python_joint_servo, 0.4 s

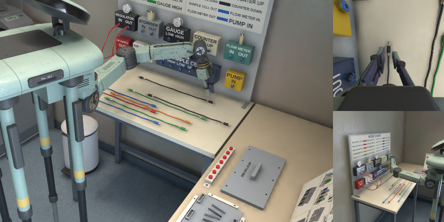R joints -25 97 81 72 -94 -82 28, 880 -174 71, 21 -24 -95, -95 -28 -14, 20. Torso joints 615. Base. Camera -470 -1130 984, 62 57 -54, 71 -70 8
arm.servo_j([-0.441, 1.691, 1.405, 1.248, -1.649, -1.440, 0.482])
arm.gripper.move(0.020)
torso.move(0.615)
base.move(0.000, 0.000, 0.000)

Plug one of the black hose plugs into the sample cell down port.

arm.servo_j([-0.434, 1.686, 1.404, 1.243, -1.647, -1.438, 0.495])
